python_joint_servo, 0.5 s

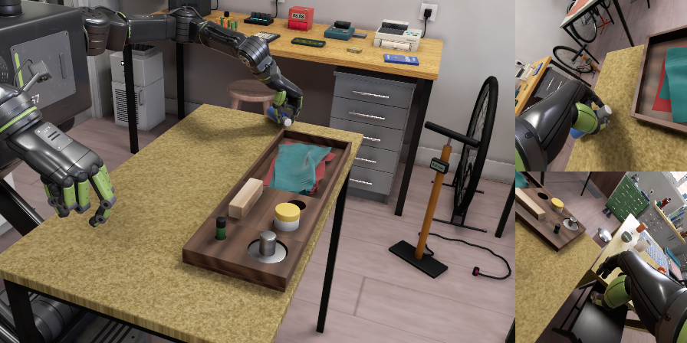R joints 99 81 -78 121 -98 75 -147, 430 -325 176, 0 0 -100, 99 16 0, 35, tips 15 22 124, 24 72 125, 7 72 125, -10 40 66, -21 39 60. L joints 71 73 -74 102 49 -78 75, 499 457 35, 0 0 -100, -73 -68 0, 9, tips 15 -30 124, 16 -63 126, 7 -45 63, -10 -42 56, -22 -42 51. Torso joints 291. Base. Camera 846 -784 574, -28 83 -48, 94 35 5
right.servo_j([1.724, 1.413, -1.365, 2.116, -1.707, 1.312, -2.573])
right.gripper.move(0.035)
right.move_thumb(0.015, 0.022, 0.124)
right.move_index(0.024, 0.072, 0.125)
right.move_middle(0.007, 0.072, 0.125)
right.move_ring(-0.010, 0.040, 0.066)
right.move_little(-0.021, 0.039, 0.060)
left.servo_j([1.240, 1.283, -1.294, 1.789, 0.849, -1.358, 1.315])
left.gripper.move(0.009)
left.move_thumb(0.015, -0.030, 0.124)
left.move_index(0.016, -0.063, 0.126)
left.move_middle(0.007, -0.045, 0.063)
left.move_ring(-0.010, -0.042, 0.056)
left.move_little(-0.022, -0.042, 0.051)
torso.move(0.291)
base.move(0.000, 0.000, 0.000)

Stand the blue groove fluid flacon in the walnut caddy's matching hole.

right.gripper.move(0.036)
right.move_ring(-0.010, 0.040, 0.065)
left.servo_j([1.327, 1.272, -1.224, 1.793, 0.915, -1.483, 1.239])
left.gripper.move(0.000)
left.move_thumb(0.016, -0.042, 0.121)
left.move_index(0.017, -0.052, 0.122)
left.move_ring(-0.010, -0.043, 0.056)
